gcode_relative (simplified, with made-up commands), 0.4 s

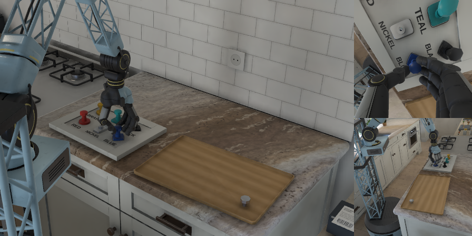R 659 -46 981, 0 0 -100, 70 -72 0, 21, tips 0 -18 173, 30 16 173, 0 26 177, -30 29 178. Camera -863 -718 1913, 85 25 -47, 29 -96 2

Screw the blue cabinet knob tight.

G91 G1 X2.3 Y8.5 Z-0.1 A-0.2 B-0.5 C-47.2 S6.5
